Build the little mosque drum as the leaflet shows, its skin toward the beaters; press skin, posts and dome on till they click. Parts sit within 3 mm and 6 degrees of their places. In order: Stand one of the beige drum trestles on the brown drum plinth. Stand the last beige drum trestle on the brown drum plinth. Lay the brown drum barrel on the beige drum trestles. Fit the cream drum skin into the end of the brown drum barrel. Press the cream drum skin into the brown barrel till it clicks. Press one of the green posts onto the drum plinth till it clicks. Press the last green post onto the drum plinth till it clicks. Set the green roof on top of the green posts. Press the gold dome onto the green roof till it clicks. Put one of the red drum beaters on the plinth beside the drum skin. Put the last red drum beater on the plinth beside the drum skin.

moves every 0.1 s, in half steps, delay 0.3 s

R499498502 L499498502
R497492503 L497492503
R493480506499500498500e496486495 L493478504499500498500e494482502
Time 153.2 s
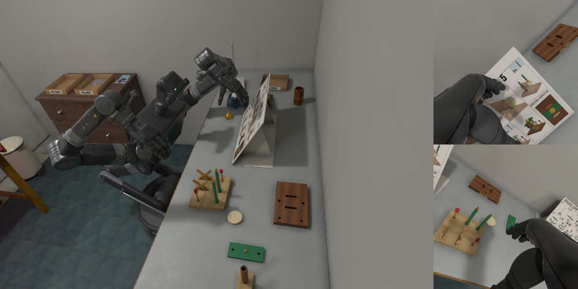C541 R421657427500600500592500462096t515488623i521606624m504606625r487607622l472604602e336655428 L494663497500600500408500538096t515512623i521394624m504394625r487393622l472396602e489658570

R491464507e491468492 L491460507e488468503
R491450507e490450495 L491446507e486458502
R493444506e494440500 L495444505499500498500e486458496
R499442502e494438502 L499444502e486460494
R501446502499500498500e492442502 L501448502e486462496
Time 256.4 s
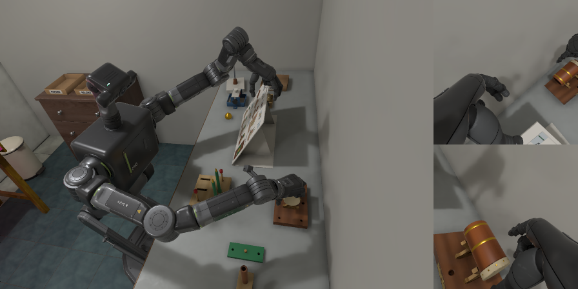C541 R540700402524596516582471549072t515488623i515606623m507543574r490540566l479539559e436670359 L525637467500600500407500537067t515495624i524412625m506412625r490460566l478461560e478641529

R494488516471478485500
R494486516470478484500
R496488516470478484500
R496490516471478485500
R496488516471478485500
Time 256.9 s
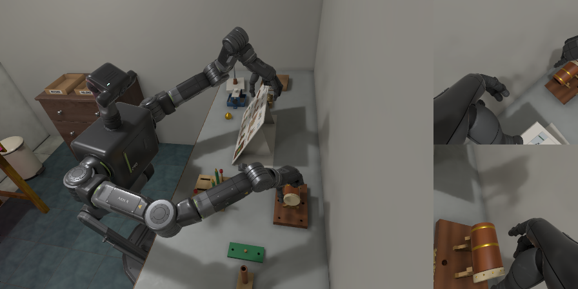C541 R540697406537593494565479573072t515488623i515606623m507543574r490540566l479539559e437667361 L525637467500600500407500537067t515495624i524412625m506412625r490460566l478461560e478641529

R494488516471478485500e504482507
R494490514471480485500
R496490514470480484500
R496490514470478484500
R495490512471480487500
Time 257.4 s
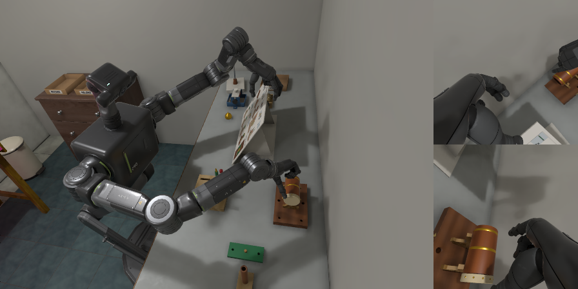C541 R541695409550584480549492587072t515488623i515606623m507543574r490540566l479539559e438663362 L525637467500600500407500537067t515495624i524412625m506412625r490460566l478461560e478641529

R495490510478484490500
R496492507485488492500
R497496503493494496500
R498496499498498499500
R498498499
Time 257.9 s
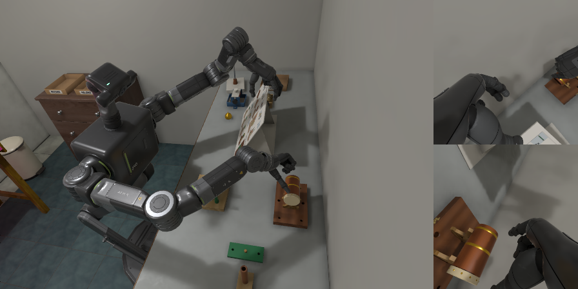C541 R541692412563572471533509594072t515488623i515606623m507543574r490540566l479539559e438661363 L525637467500600500407500537067t515495624i524412625m506412625r490460566l478461560e478641529

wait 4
L495496497
hold
hold
hold
Rt500499500i500501500m500500501
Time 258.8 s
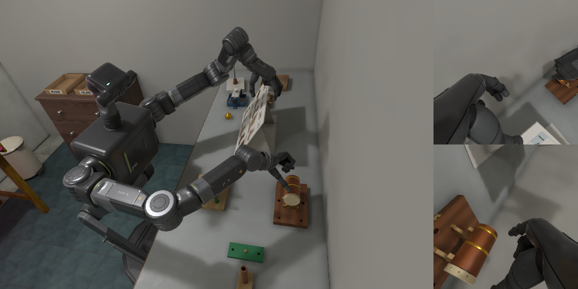C541 R541692412565570470532510594072t515488623i515606623m507543574r490540566l479539559e438661363 L524637467500600500407500537067t515495624i524412625m506412625r490460566l478461560e478641529

Rt500494497i501508496m499505511r500499505l500499501
Rt500485492i503516491m497527534r498509529l500500517
Rt501480487i505521486m497564538r495545547l497519540 L498498499
Rt500483487m499577519r495579535l492561538
Ri503510490m500555500r499579507l490580509
Rt499496496m501524494r502542493l492561487
Rt498499498m500510495r502516492l499526483
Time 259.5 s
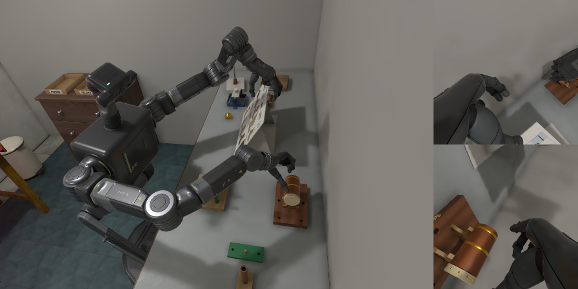C541 R541692412565570470532510594096t515470613i519623615m503587616r486565609l477547592e438661363 L524637467500600500407500537067t515495624i524412625m506412625r490460566l478461560e478641529

Rt499500499m500506497r501507496l501509491
R498506499t501505505i500492506m500496505r501497504l503495505
R498524499t501511509i500487511m500489510r500490509
R495542497t501511509i500487510m500488510r500488509
R495554497t500509506i500494504m500494504r500494504l501497502
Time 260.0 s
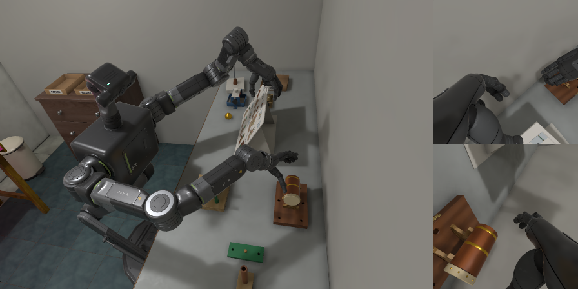C541 R541692412565570470532510594096t514464607i521630607m504630608r487629606l470621588e438661363 L524637467500600500407500537067t515495624i524412625m506412625r490460566l478461560e478641529

R497554497t500502502i500497501m500499500r500497502
R498546499t500502501i500494502m500498500
R498528499501500498500t500496497i500499500m500498501e500512500
Rt500501500i500501500
R498500499t500504501i500501500
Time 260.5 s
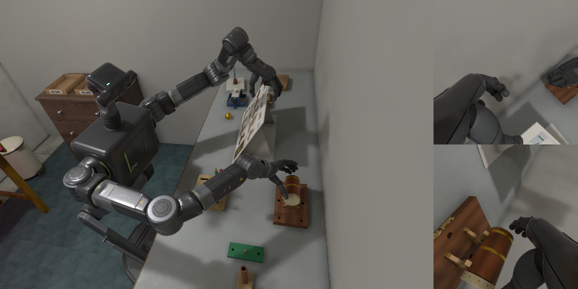C541 R541704412565570470532510594096t515477617i521616618m504618618r487617616l472613595e438669362 L524637467500600500407500537067t515495624i524412625m506412625r490460566l478461560e478641529

R496498499500500500500t500514505i500494502m500497500
Rt500501500i500497502m500496503r500495503l500496504
R498496499t500504503i500493505m500491506r500489506l500491507
Rt500505504i500493504m500491505r500488505l500490507
Ri500489504m500488503r500488503l500491506
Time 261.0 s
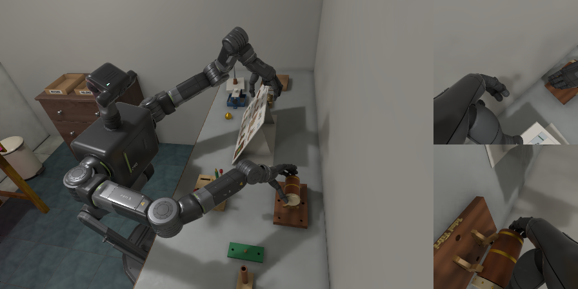C541 R541707412565570471532510594096t515484619i521611620m504614619r487616616l472613595e437669362 L524637467500600500407500537067t515495624i524412625m506412625r490460566l478461560e478641529

Rt500502501i500497501m500489501r500489500l500492505
Rt501497498i500503499m500494500r501500500
Rm500495500r500502500l500498501
Rt500508503i500501500m500499500r500498501
Rt500517506i500494502m500497501r500498501
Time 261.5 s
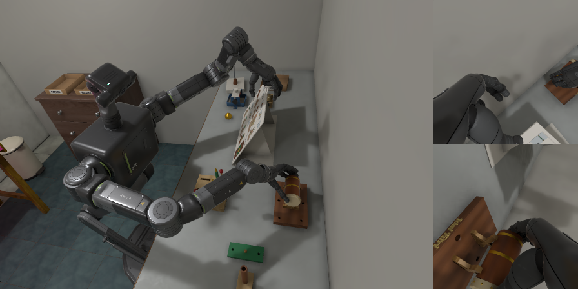C541 R541707412565570471532510594096t515483621i521605624m504599625r487601621l472599605e437669362 L524637467500600500407500537067t515495624i524412625m506412625r490460566l478461560e478641529

Rt500526506i500488503m500496500r500497501
Rt500528504i500487503m500495500r500496501
Rt500527505i500487504m500495500
Rt500526504i500487504m500496500r500493501l500499501
Rt501526504
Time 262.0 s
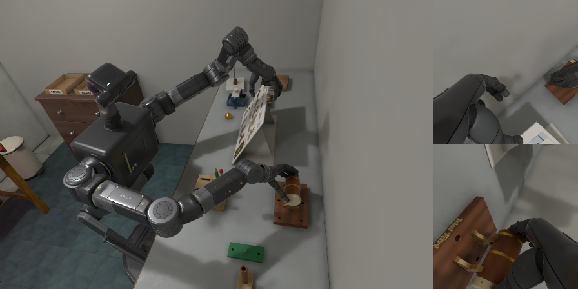C541 R541707412565570471532510594096t515488623i521606624m504594625r487604622l472599605e437669362 L524637467500600500407500537067t515495624i524412625m506412625r490460566l478461560e478641529

Ri499485504m500498500
Rr501493501
hold
hold
Rr501493502
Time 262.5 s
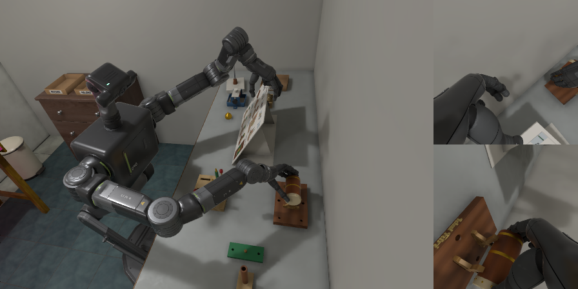C541 R541707412565570470532510594096t515488623i521607624m504592625r487604622l472596607e437669362 L524637467500600500407500537067t515495624i524412625m506412625r490460566l478461560e478641529

Rr501492502
hold
Rr501493501
Rt501526504
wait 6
Rt501525505
Rr501493502
hold
Rt501526505i499486504
Rr501494501
Rm500499501
Ri499484504
hold
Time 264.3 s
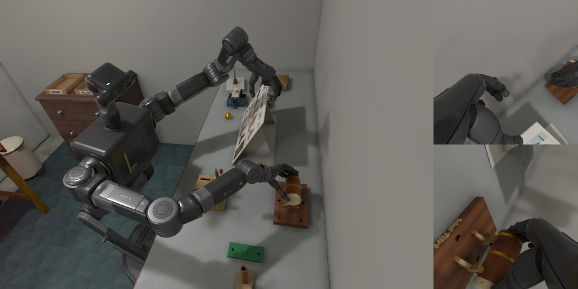C541 R541707412565570470532510594096t515487623i521607624m504591625r487603622l472596607e437669362 L524637467500600500407500537067t515495624i524412625m506412625r490460566l478461560e478641529

Ri499485504m500499500
Ri499487504
hold
hold
Rt502525505i499484504
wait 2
Rt501526505i500487504r501494501
hold
Rt501525505
Ri499484504
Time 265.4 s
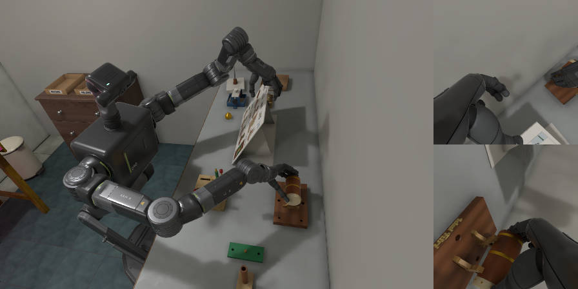C541 R541707412565570470532510594096t516487623i521607624m504592626r487603622l472596607e437669362 L524637467500600500407500537067t515495624i524412625m506412625r490460566l478461560e478641529

hold
hold
Ri499487503r501494501
Ri499488503
hold
Rr501493501
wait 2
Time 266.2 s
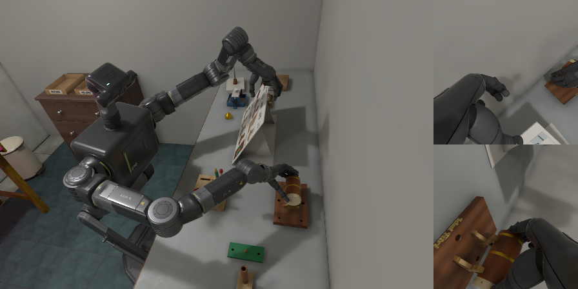C541 R541707412565570470532510594096t515487623i521605624m504592626r487603622l472596607e437669362 L524637467500600500407500537067t515495624i524412625m506412625r490460566l478461560e478641529

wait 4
Rt500525505
hold
hold
hold
Ri500489503r501492502
Rm499499500
hold
Rt501521505i499490503r501494501
Rt500508502i500496501r500498500l500501500
Rt500499500i500499500m501500500r500501500
Ri500501499m501501500
Rt500499499i500502499m501503500r500502500l500502499
Rt500499499i500503499m500503500r500502500l500502499
Rt500496497i500505497m500506500r500505498l500504498
Rt500492495i500509494m500515498r500509496l500510494
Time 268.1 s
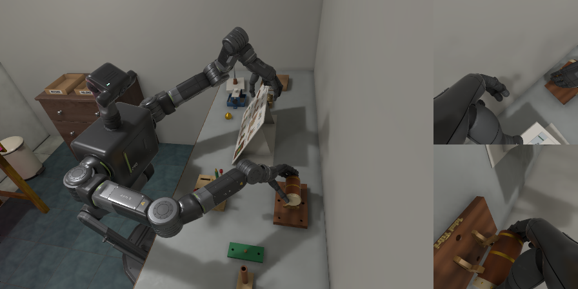C541 R541707412565570470532510594096t515484622i521607623m504593626r487605622l472597606e437669362 L524637467500600500407500537067t515495624i524412625m506412625r490460566l478461560e478641529

Rt500495497i500508495m500519495r500508496l501510494
Rt502499499i500504498
Rt500502501i500499501l500505496
Rt498501501i500497502
Rt498501500
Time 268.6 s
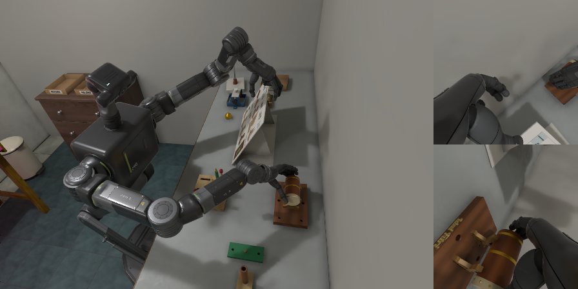C541 R541707412565570471532510594096t516478617i521617617m504613622r487614618l473609599e437669362 L524637467500600500407500537067t515495624i524412625m506412625r490460566l478461560e478641529

Rt502500500l499504497
Rt501500500l499504497
R498486499
R498470499l499501499
R498452499
